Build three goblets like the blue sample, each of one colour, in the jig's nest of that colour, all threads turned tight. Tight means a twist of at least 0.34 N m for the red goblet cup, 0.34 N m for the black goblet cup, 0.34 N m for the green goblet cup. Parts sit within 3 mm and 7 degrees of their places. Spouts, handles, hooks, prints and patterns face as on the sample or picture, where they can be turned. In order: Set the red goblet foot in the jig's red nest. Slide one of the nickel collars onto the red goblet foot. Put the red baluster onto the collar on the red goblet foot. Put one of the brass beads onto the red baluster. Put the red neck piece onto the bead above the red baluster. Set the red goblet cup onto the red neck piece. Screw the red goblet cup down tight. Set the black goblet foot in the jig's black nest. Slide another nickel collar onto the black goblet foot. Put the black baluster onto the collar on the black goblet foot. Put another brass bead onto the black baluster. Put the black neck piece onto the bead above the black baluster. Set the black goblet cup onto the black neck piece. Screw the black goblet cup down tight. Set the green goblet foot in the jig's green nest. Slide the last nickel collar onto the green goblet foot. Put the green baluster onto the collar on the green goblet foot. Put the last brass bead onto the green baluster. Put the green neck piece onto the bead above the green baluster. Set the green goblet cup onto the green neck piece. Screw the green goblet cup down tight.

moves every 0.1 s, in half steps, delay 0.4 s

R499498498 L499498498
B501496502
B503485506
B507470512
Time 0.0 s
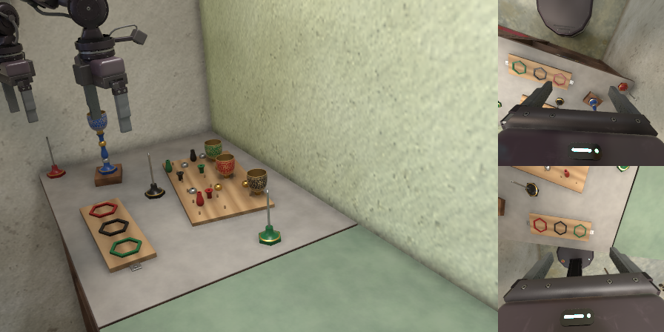C525 R432569468500600500568500427110e423493392 L367576512500600500432500573110e292498514

B510457517
L511498489 B512449520
R507502492 B513446521
B513448521
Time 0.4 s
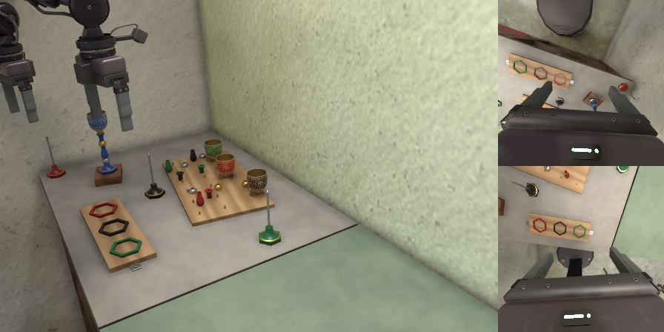C525 R433569468501600499569499428110e425493391 L368576511500600499431501572110e293498513

B511455519
B508465515
B505478509
hold
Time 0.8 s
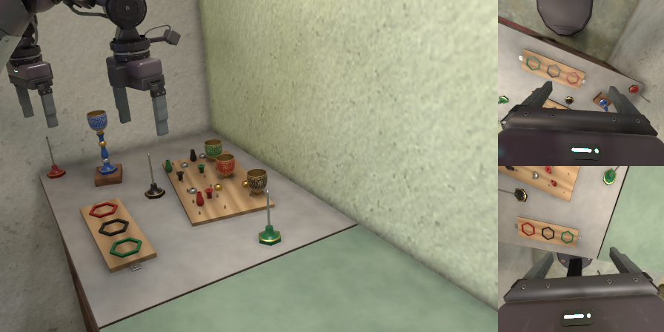C525 R449569461500600500573500432110e445493385 L382576500499600500427500568110e306497499

hold
hold
hold
hold
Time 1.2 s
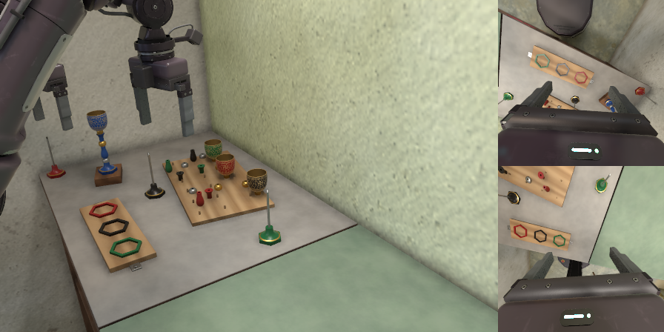C525 R461569458500600500576500435110e459493382 L392576494499600500424500565110e315498488

hold
hold
hold
hold
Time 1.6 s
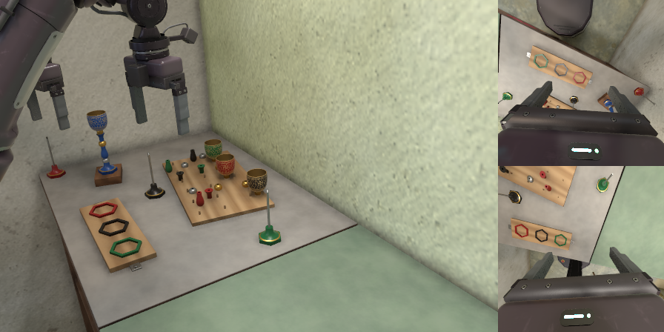C525 R458569459500600500576500435110e459493382 L390576495500600500424500565110e315498489

hold
R516502492 L493510507500516500460
R539504483 L487522517498536501460
R561506476 L482534528499554503460
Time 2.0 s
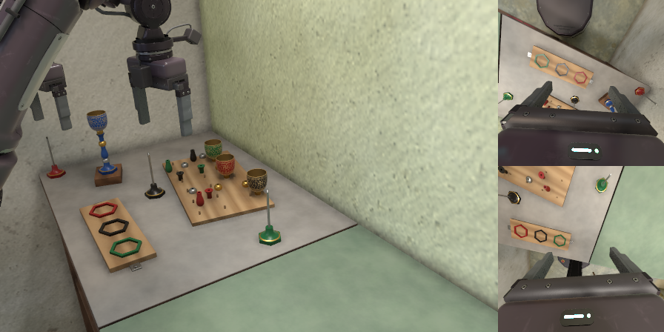C525 R460569458500600500576500435110e459493382 L391576494500600500424500565110e316498489

R575506472 L476542534499566503500e497508507
R580508469 L474546538499572503460e496514512
R581508468 L472546539501574502466e495526522
R581508468 L471546540501572502500
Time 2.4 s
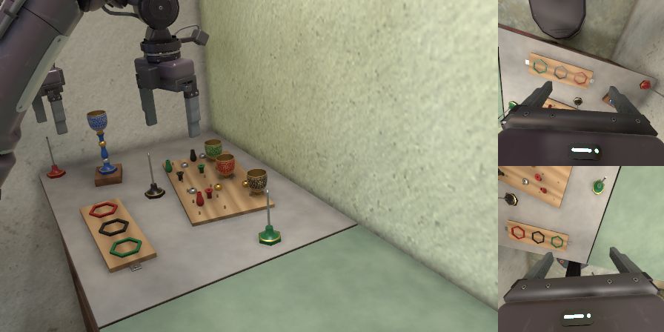C525 R465570456500600500576500435110e460494380 L389579497499600499437500578107e315499489

R576508471e509506499 L471546540499574503500e498524520
R559506477e505504504 L471544544500574504500e499526522
R541504483e503504505 L469544548503574505500e500524519
R520502490 L463544554504574507500e497528518
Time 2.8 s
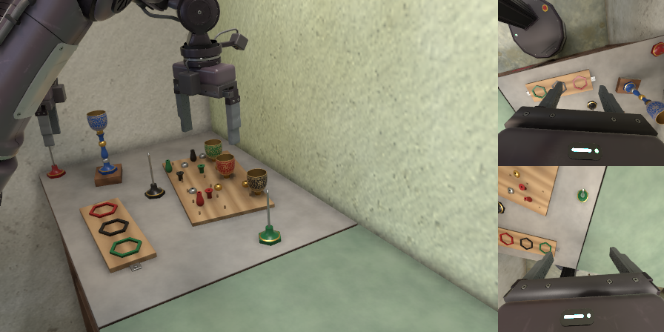C525 R484572450500600500576500435110e464496376 L383590506497600500488500599070e313503492

L461542562507574507500e496528517
L458538572508572509500e490530518
L456532580511568510500e484538520
L454526584514558510500e480534513
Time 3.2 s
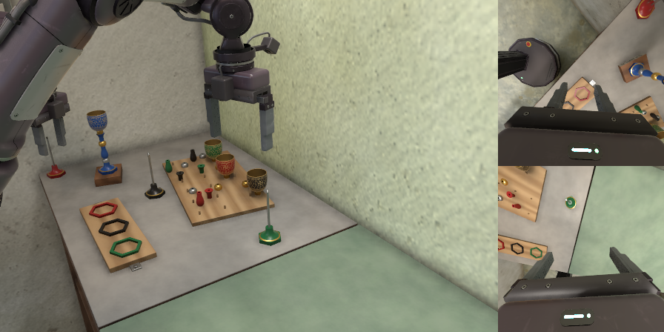C525 R495573446500600500576500435110e465497375 L378599515494600502536500593052e311508497

L452516585515548509500e480524506
L455504585520536509500e482520505
L456496587521524508500e483520503
L456488587521514508500e486522504
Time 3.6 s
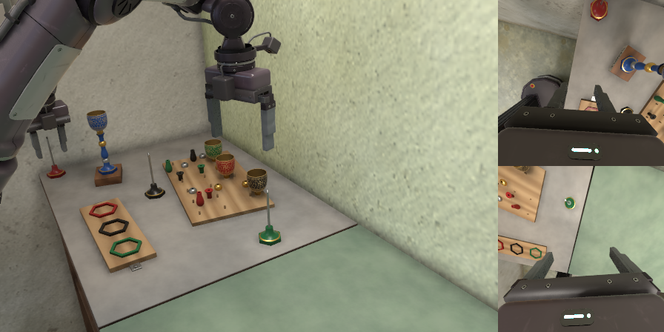C525 R496573446500600500576500435110e465497375 L367609534491599513583500556052e308516500

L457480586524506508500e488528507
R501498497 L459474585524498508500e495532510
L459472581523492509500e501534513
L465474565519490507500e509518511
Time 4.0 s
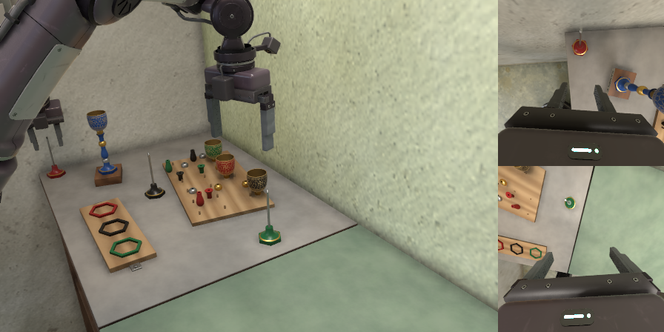C525 R496573446500600500576500435110e465497375 L358610551490596527593500536052e303521501

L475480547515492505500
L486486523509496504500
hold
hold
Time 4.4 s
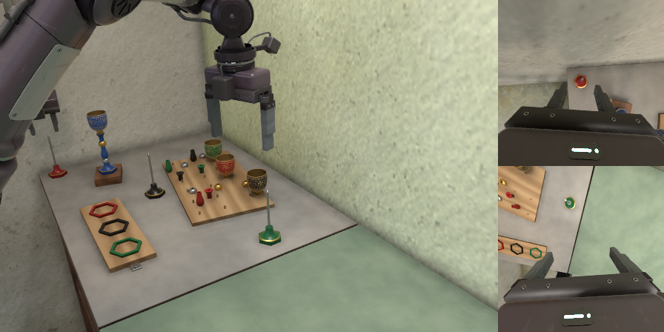C525 R496573446500600500576500435110e465497375 L348605573482588543593500537052e300528503

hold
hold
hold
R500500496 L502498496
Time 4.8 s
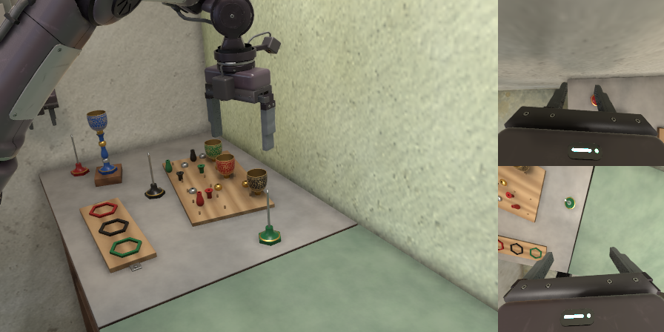C525 R496573446500600500576500435110e465497375 L345603577479586547592500539052e301528503

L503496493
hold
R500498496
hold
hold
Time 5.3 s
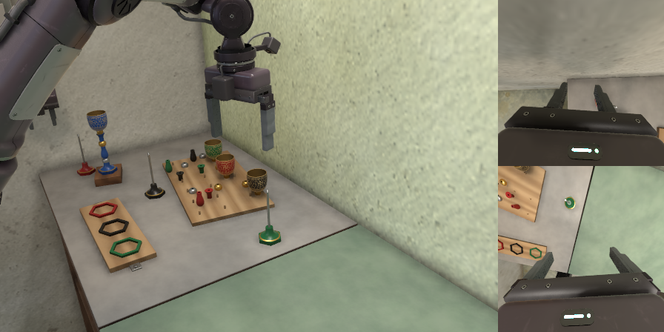C525 R496573446500600500576500435110e465497375 L345603577480586547592500539052e301528503

L513496499500516500500
L529492501500536500500e482518497
L542490502500552500500e469534496
L549490502500564500500e468534494
L556488503502570499500e472530494
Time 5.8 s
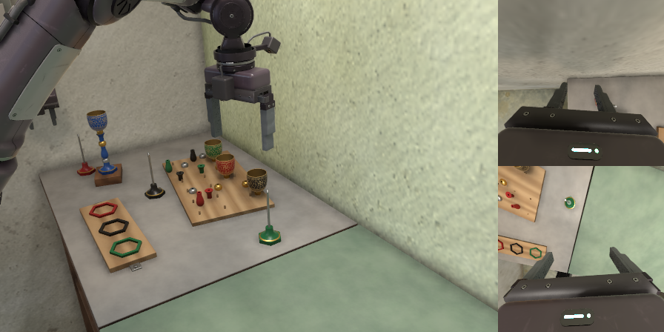C525 R496573445500600500576500435110e465497375 L346603577480586547592500539052e301528503

L558490501502572499500e481528496
L557494500500572500500e494522502
L554498499500568500500e502510503
L541510498500552500500
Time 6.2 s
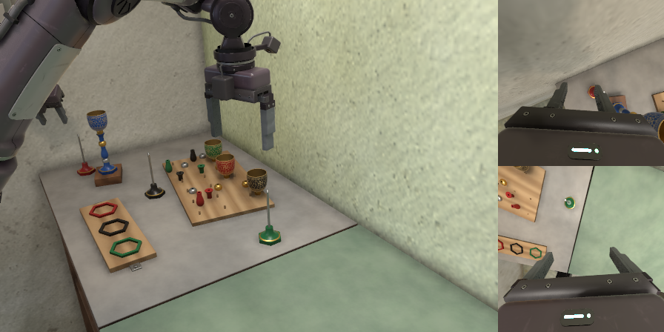C525 R496573445500600500576500435110e465496375 L356601578502586551600500496052e294534502

L526522496500534500500
L511516495502516499500
L501504497502504499500
hold
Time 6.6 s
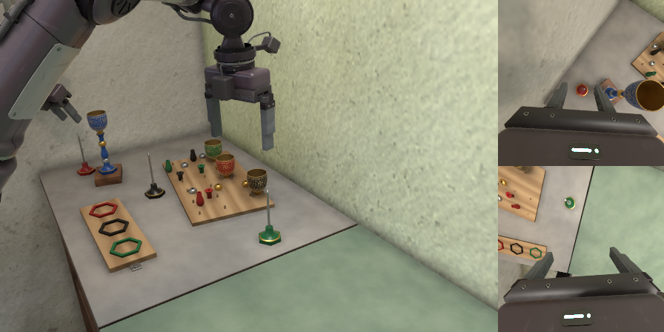C525 R496573446500600500576500435110e465497375 L367601579525586545587500451052e291539501

hold
L501518497
L501542497
L501560497
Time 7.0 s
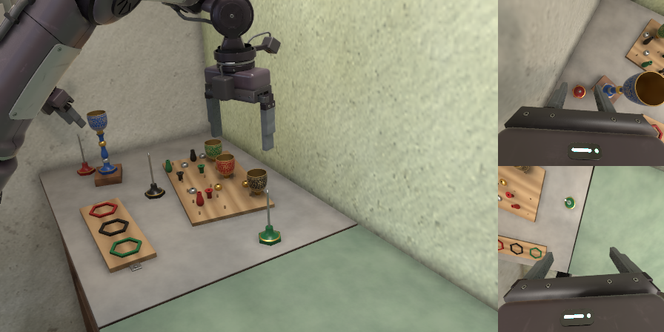C525 R496573446500600500576500435110e465497375 L370604579532586541578500438052e291539502

L499570498
L499576498
L501574497
L501566497
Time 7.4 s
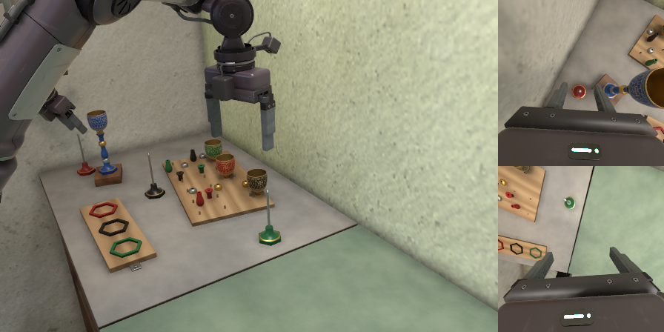C525 R496573445500600500576500435110e465497375 L370609579532586541578500438052e292541502

L501554497
L500540496
L500526496
L501512497
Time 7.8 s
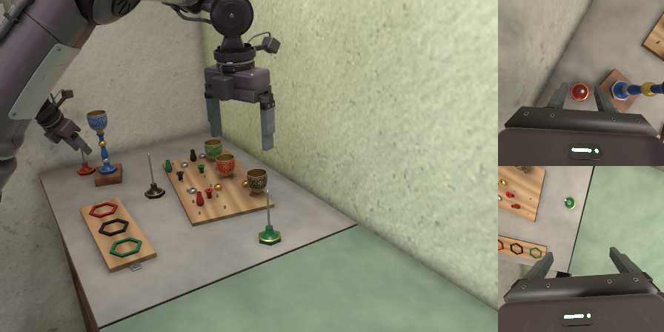C525 R496573446500600500576500435110e465497375 L370628579532586540578500438052e293544503

hold
hold
hold
hold
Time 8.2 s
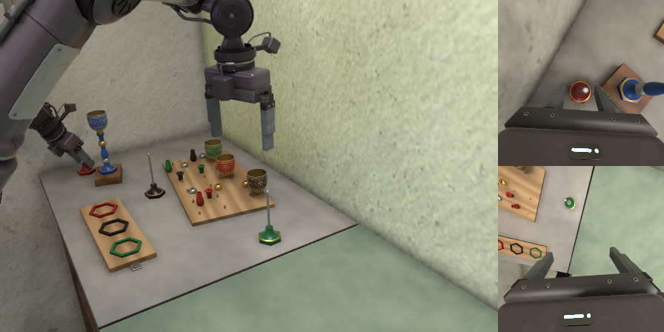C525 R496573446500600500576500435110e465497375 L370636579532586541579500438052e295547505

hold
L499496498
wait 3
L498496497500500500460
hold
L501498497
hold
hold
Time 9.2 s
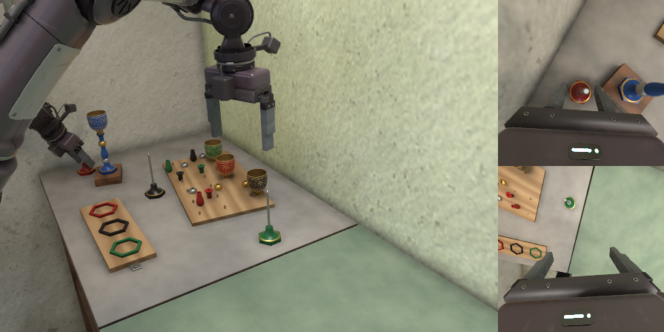C525 R496573446500600500576500435110e465497375 L370636579532586541579500438052e296547505

hold
hold
hold
L501498497500500500495
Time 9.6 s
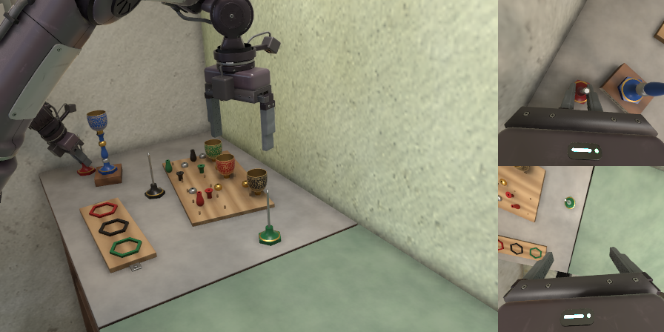C525 R496573445500600500576500435110e465497375 L370636579532586541578500438020e295547505

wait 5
L498474497
L498450494
L501430476500498500500
L501428452500494500500
L502450425500492500500
L503480404500488500500
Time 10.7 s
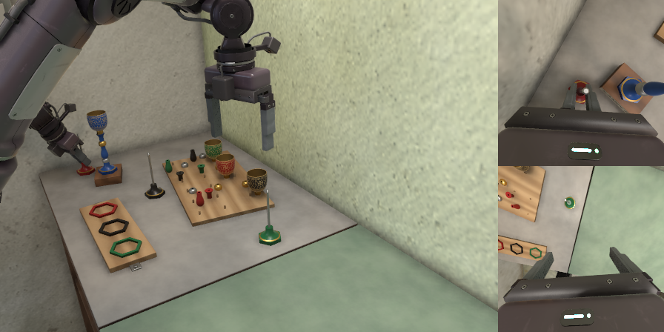C525 R496573446500600500576500435110e465497375 L370635579532586540579500438016e295547504

L504494398500486500500
R501500497 L508498396500488500500
L516500398500488500500
L527500400500486500500
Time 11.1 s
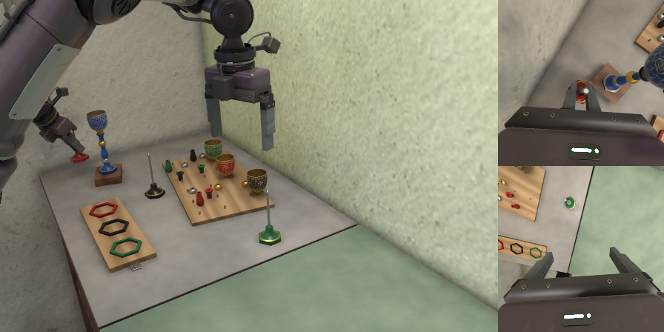C525 R496573445500600500576500435110e465497375 L370621569531586541581500441016e288546500

L542498405498486501500
L553498412498486501500e579468547
L564500422500486500500e606460551
L572498426500488500500e627460548
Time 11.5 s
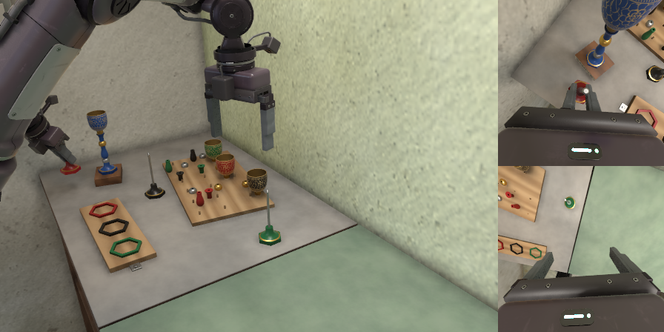C525 R496573445500600500576500435110e465497375 L372621547526585545586500450016e283548497

L576498429500488500500e641458536
L576500433500488500500e648454520
L566512444500488500500e634462506
L550526456499490498500e612476493
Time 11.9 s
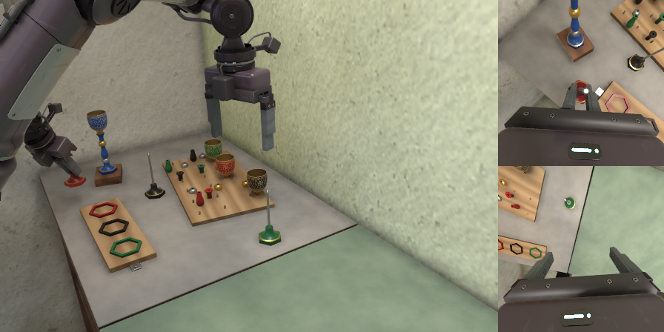C525 R496573445500600500576500435110e465497375 L383621528521586547591500459016e298542505

L526536474e565494494
L508536490
L499524498
L496508500500500500500
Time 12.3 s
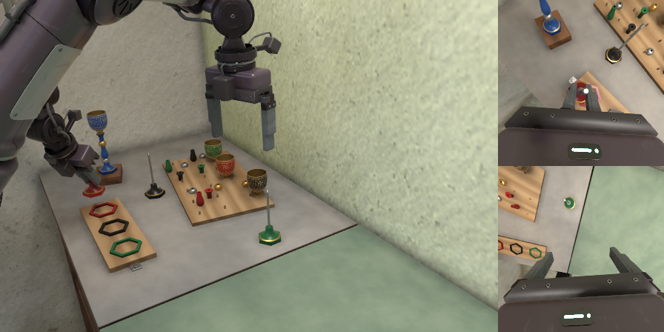C525 R496573445500600500576500435110e465497375 L398622516517586549594501466016e329532510

hold
hold
L499500498
L497502499
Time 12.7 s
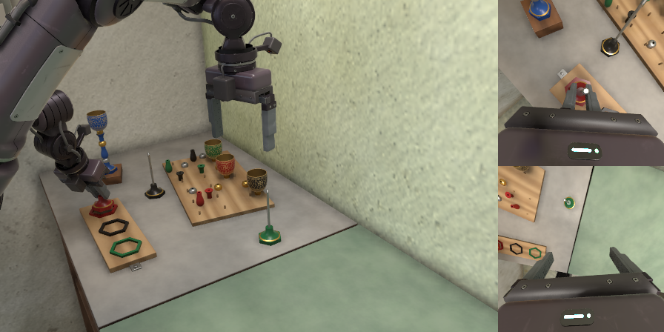C525 R496573445500600500576500435110e465497375 L404630511516586549595500469016e338533510

L497506499
L499510498
L499510498
L499506498
